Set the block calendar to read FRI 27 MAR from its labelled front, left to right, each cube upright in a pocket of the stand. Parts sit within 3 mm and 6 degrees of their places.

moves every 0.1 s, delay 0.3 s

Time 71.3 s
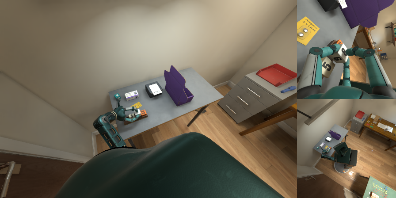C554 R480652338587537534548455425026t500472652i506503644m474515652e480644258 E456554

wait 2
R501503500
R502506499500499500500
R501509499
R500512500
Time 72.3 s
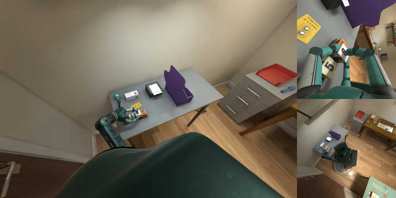C554 R481657338587537534549454426026t500472652i506503644m474515652e481644256 E456554

R500507500m523488489
R500506500m523488489
R501506500m523488489
Rt500517494m523488490
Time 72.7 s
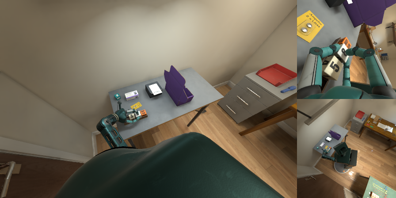C554 R480660338587536535549455425026t500472652i506503644m474515652e482644256 E456554

Rm523489490
Rm523488490
Rm523489489
Rm523489489
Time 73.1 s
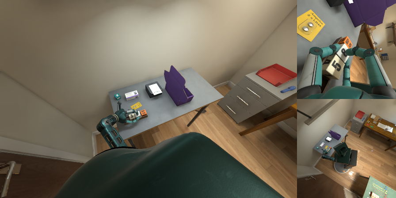C554 R480661338586536535549455425026t500472652i506503644m474515652e482644256 E456554

Rm523489489
R502502500m522489489
R502500500498500502500m522489489
R504497501494500511500m522489489
R505495501491499520500m523488490
R504496501493499516500m523488490
R501499500m523488490
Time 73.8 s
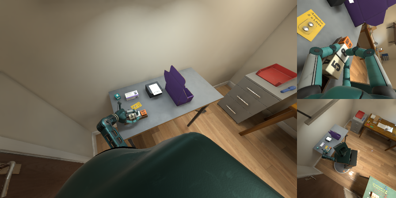C554 R481661338584543534552455427026t500472652i506503644m474515652e482644256 E456554

R499504500m523488489
R499507500m523488489
R500508500t500517493m523488489
R501507500m523489490
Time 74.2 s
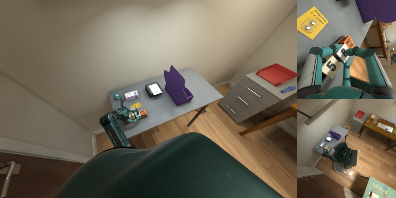C554 R481661338577556531559459430026t500472653i506503644m474515652e483644257 E456554

R501507500m522489490
Rm522489491
Rm521489491
Rm521489491
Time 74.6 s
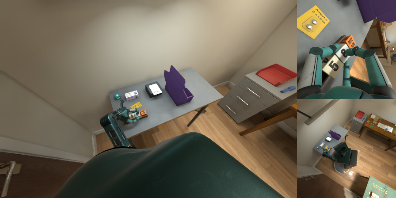C554 R481662339577556532559459430026t500472653i506503644m475515651e483644257 E456554

Rm521489491
Rm521489491
Rm521489491
R501503500
R502500500499500501500
R502497501497500505500
R503495501496500510500
R504494501495499513500
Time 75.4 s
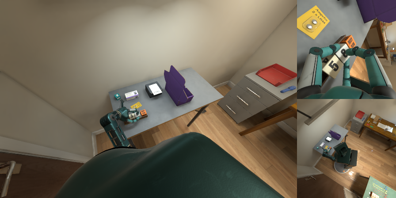C554 R481661338577556532559459430026t500472653i506503644m474515651e483644257 E456554

R503495501495499514500
R501496501497500509500
hold
hold
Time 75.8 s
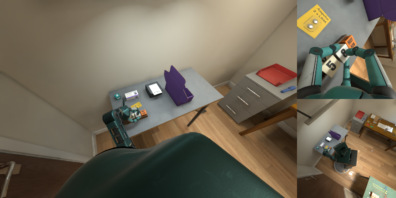C554 R482660338567569528565464433027t500472653i506503644m474515652e484644259 E456554

hold
R500501499500499498500
R500502499500499497500
R500504500
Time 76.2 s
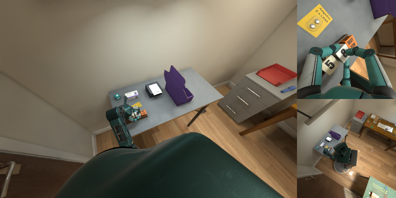C554 R482660338563573527567466434027t500472653i506503644m474515652e484644260 E456554

R500505500
R500505500
R500504500
R500504500
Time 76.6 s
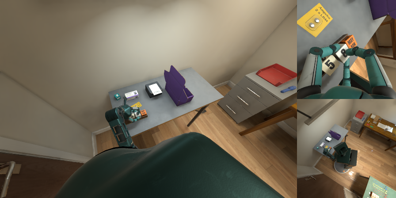C554 R482661338565571528566465434027t500472653i506503644m474515652e484644259 E456554

R500503500
hold
hold
Rt500509497m511494496
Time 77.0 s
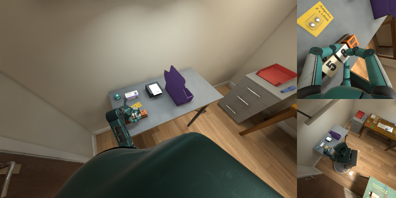C554 R482662338565571528566465434026t500472653i506503644m474515652e484644259 E456554

R500500500t500501500m501500500
Rt500499500i501501500m499500500
Rt500499500i502501500m499501500
Rt500498500i503502501m499501500
Rt500498500i503502501m498501500
Rt500492499i516509505m493504500
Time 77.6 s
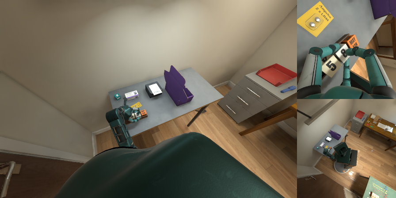C554 R482662338565571527566465434031t500469653i507504644m472516652e484644259 E456554

Rt500491499i521512506m491505500
Rt500494500i520512506m494503500
Rt500498500i514508504m499501500
Rm502499500
Ri504502501
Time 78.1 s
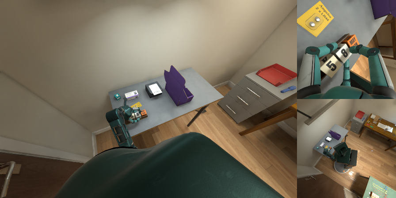C554 R482662338565571527566465434054t500461652i523513649m465520652e484644259 E456554

hold
hold
R500495500
R500489499
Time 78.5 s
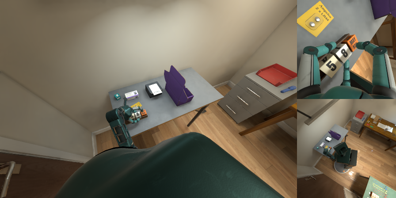C554 R482662338565571527566465434061t500461652i533519652m466520652e484644259 E456554

R500484500
R499483502
R492484511501499499500
R483487521501498498500
R472493533501497497500
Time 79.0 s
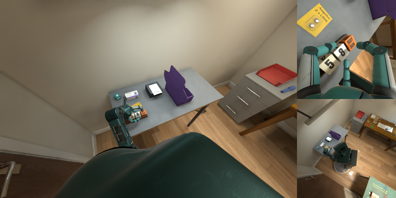C554 R482657338565571528567465434061t500461652i533519652m466520652e483644261 E456554

R463499541501496496500
R459502544502494496500
R457502543502493496500
R455502540502493496500
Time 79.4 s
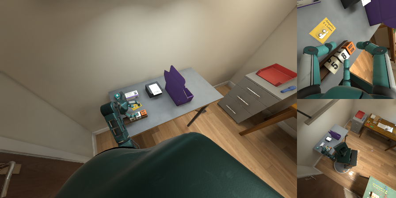C554 R473653349566568531567463436061t500461652i533519652m466520652e475639272 E456554

R453501538503492497500
R451499536503491497500
R451498533503491498500
R455498527503491498500
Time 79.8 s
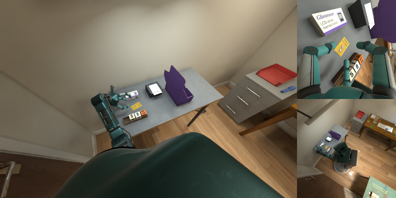C554 R455654366568563538570460441061t500461652i533519652m466520652e463629284 E456554

R463499520503492499500
R473501513502494499500
R483503508501496500500
R490505504
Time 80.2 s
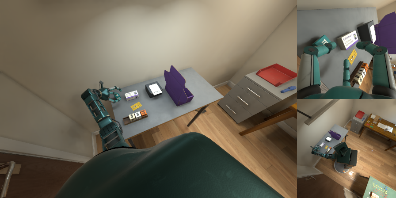C554 R436653379566558548575459448061t500461652i533519652m466520652e452617292 E456554

R495505502
R499503501500499500500
hold
hold
